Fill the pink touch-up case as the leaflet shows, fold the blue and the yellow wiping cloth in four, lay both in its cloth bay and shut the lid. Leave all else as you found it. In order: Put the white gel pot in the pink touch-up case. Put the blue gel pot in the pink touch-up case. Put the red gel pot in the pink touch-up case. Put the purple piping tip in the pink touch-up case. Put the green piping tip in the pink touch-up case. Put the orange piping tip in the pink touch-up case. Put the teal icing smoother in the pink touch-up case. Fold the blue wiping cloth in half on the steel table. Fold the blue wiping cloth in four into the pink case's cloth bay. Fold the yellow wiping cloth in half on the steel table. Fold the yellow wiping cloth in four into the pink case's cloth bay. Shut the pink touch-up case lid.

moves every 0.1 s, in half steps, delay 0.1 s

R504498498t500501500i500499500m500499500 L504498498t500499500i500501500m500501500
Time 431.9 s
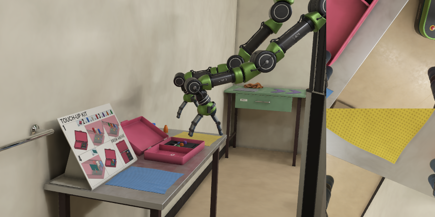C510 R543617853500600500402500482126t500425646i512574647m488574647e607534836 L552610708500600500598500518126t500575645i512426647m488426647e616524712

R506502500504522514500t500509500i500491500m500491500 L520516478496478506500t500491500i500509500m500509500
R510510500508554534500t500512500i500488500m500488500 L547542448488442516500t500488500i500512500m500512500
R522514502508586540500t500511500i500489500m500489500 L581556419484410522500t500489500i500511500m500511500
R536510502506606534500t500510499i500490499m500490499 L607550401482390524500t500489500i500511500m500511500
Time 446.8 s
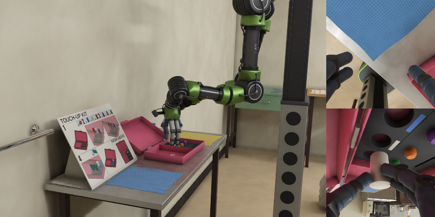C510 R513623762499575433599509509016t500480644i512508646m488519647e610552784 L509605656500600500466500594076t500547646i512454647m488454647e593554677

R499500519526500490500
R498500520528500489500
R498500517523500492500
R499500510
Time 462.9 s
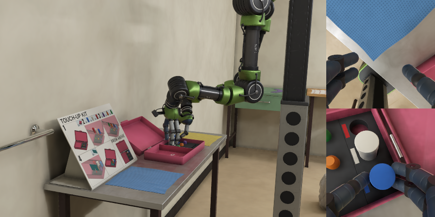C510 R518631774453581465425485565027t500478645i512523647m488522647e609552784 L509605656500600500466500594054t500535646i512465647m488465647e593554677

Rt500498500m500502500 Lt500491498i500507498m500507498
Rm500502500 Lt500495500i500505500m500505500
Rt500499500 Li500505500m500505500
Rt500499500 Lt500500501i500501500m500501500
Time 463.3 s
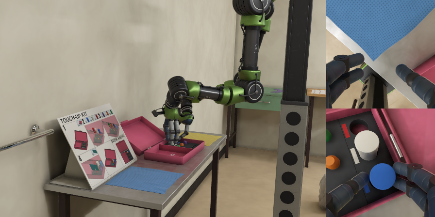C510 R518631774453581465425485565031t500476645i512525647m488524647e609552784 L509605656500600500466500594038t500527645i512472646m488472646e593554677

Rt500499500 Lt500489497i500508498m500508498
R503480501 L500500509490520506500t500499500i500501500m500501500
R503452501 L497502523474552515500t500493498i500505499m500505499
R514430513498510497500 L491502537461582525500t500505501i500499501m500499501
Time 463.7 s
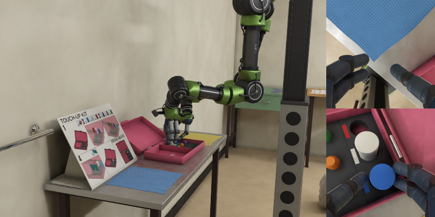C510 R518629774453581465426485565033t500475645i512525647m488524647e610552784 L509605657497600496474503596030t500523645i512476646m488476646e594554677

R529422530495526491500 L486500545454600528500
R551430556493548483500 L480496550452608529500
R571448584489570476500 L478494554454612528500
R584462602486586471500 L475492558454614528500
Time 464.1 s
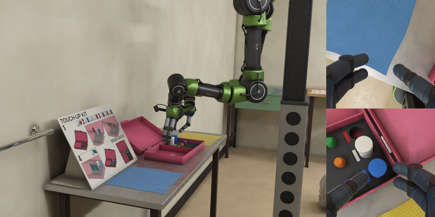C510 R524618781453584472439492579033t500475645i512525647m488524647e620554782 L505605664475594478525528593034t500526645i512475647m488475647e599554677

R592472613484596468500 L475492561456614528500
R594474617486600467500 L471490562455614526500
R596476616486602467500 L469490563455614526500
R594476617486602467500 L469490566454616524500
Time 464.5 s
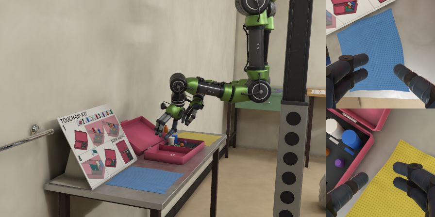C510 R538614799458590489486506599033t500475645i512525647m488525647e631554778 L500603673449584480565553554034t500526645i512475647m488475647e603553676

R594478617485602465500 L467492567453616522500
R595476618485602465500 L466492570452616521500
R595476618485602465500 L464496571451614519500
R594476621486602467500 L464496574450614517500
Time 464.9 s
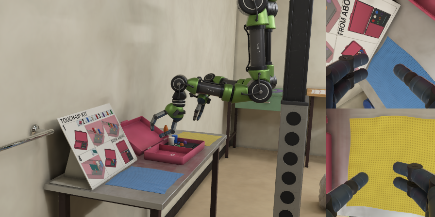C510 R552611818472596500540512591033t500475645i512525647m488525647e635554773 L494602684432574497574567494034t500526645i512475647m488475647e604553674

R594478621487602466500 L462496575448612518500
R593478622486602464500 L461496577445612517500
R593478622486602464500 L459494578443612517500
R576480602489584472500 L458492584442610515500
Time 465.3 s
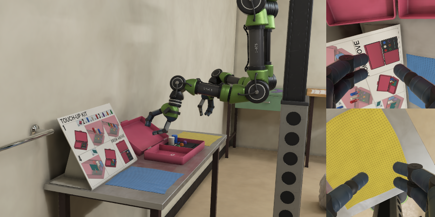C510 R566608836491600502582506556033t500475645i512525647m488525647e632554773 L487602696431570519546563437034t500526645i512475647m488475647e600554673

R551488565494554481500 L457488587440610516500
L456486592440610516500
L456482596437608515500
L455480602436608513500
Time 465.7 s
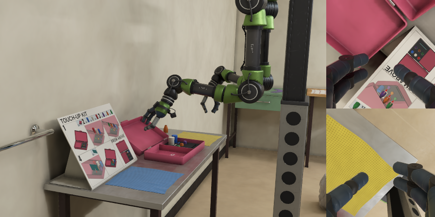C510 R573606845500600499593500536033t500475645i512525647m488525647e630554775 L479600712443574535488534407034t500526645i512475647m488475647e594554674

R503498501 L453478607434606514500
L450480614434606513500
L446484619434606513500
L442490625433606511500
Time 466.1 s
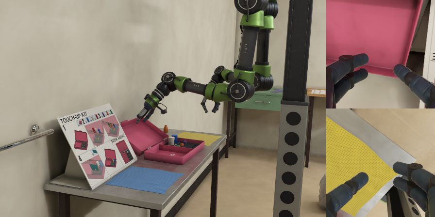C510 R573606845500600500594500535033t500475645i512525647m488525647e630554775 L472597728457583535442505419034t500526645i512475647m488475647e582554680

L438496630432606506500
L434504634431606505500
L429512637432606502500
L431520629439600498500
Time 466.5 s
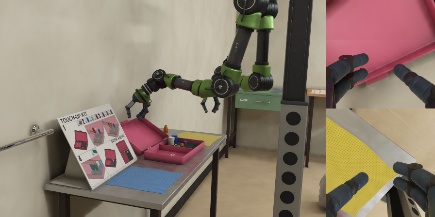C510 R573606845500600500593500535033t500475645i512525647m488525647e630554775 L462598748472593523408481465034t500526645i512475647m488475647e566549693

L437524616447592496500
L455520586461568497500
L473512550477542497500
L490504519490520499500
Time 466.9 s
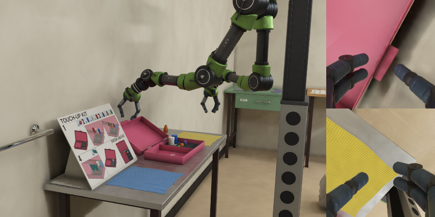C510 R572607845500600500593500536033t500475645i512525647m488525647e630554775 L454602763481598508402480510034t500526645i512475647m488475647e551540705

hold
hold
hold
hold
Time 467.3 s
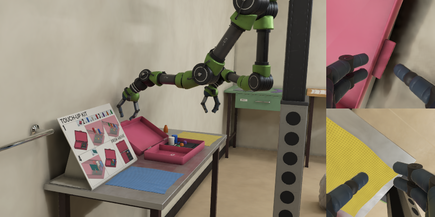C510 R573606845500600500593500536033t500475645i512525647m488525647e630554775 L453602764482598508403481514034t500526645i512475647m488475647e550539706

hold
hold
hold
hold
L497518499
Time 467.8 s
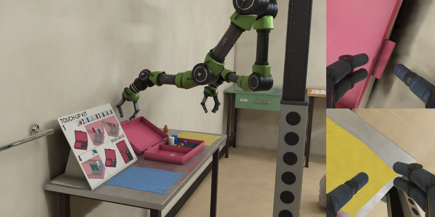C510 R573606845500600500593500536033t500475645i512525647m488525647e630554775 L453602764482598508403481514034t500526645i512475647m488475647e550539706

L491538500
L491550500
L493548499
L501538497
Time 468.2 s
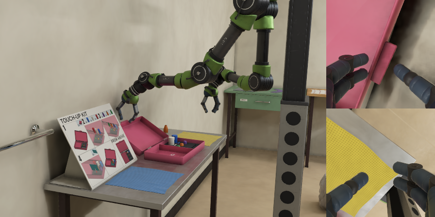C510 R573606845500600500593500536033t500475645i512525647m488525647e630554775 L452608764482598508403481514034t500526645i512475647m488475647e547537707

L506526494
L514502492498500492500
L521478488493500483500
L531450485
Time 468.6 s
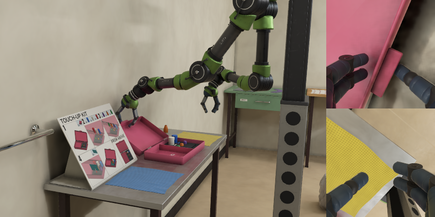C510 R573606845500600500593500536033t500475645i512525647m488525647e630554775 L453611763483598507402483514034t500526645i512475647m488475647e547537708

L540432482t500499500
L557420474
L570412469501500502500t500498500
L584410461502500503500
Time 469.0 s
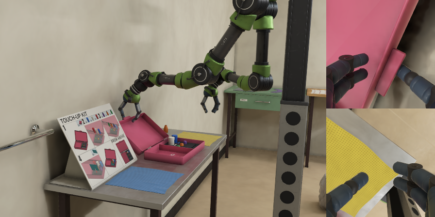C510 R572607845500600500593500536033t500475645i512525647m488525647e630554775 L459602761489599505402488514036t500528646i512475647m488475647e554542703

L595414457503500505500t500497500
L604422452503500510500t500496500
L609432449505500513500
L611444448507500517500t500497499
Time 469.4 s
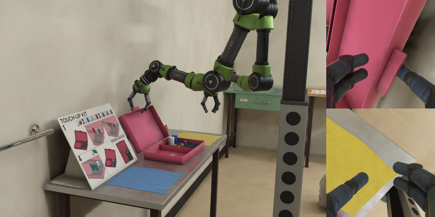C510 R573606845500600500593500536033t500475645i512525647m488525647e630554775 L473589755485599507402484514034t500527646i512475647m488475647e568549694

L611454448507500517500
L606466451506500515500t500498499
L599476455506500515500
L587484459507500512500
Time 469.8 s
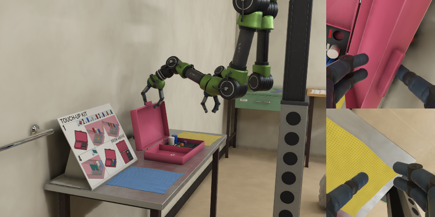C510 R573606845500600500593500536033t500475645i512525647m488525647e630554775 L489582748476597510404475513032t500525645i512475647m488475647e583554682

L579490464506500510500t500499500
L563496469505500509500t500501500
L549500477502500508500
L531500485
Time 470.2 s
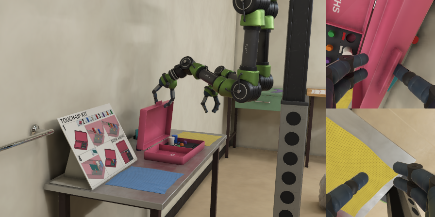C510 R573606845500600500593500536033t500475645i512525647m488525647e630554775 L501580743470595513406469512033t500525645i512475647m488475647e593554673

hold
hold
hold
hold
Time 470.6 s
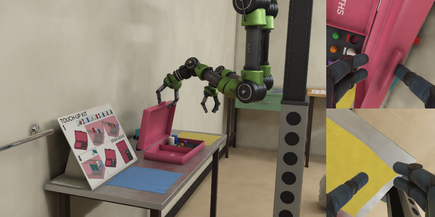C510 R573606845500600500593500536033t500475645i512525647m488525647e630554775 L503580742468594513406467512033t500526645i512475647m488475647e595554671

hold
hold
L505498497
hold
hold
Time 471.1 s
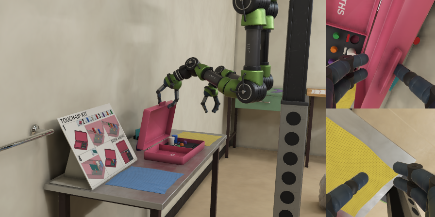C510 R573606845500600500593500536033t500475645i512525647m488525647e630554775 L503580742469594513406467512033t500526645i512475647m488475647e595554671

Lt500501500
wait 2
Lt500508500i500492500m500492500
hold
Lt500506500i500493500
hold
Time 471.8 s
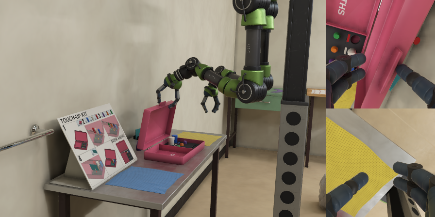C510 R573606845500600500593500536033t500475645i512525647m488525647e630554775 L504580742469594513406467512047t500533645i512469647m488469647e595554671

hold
hold
L501484497
L499456494
L499446470503488498500
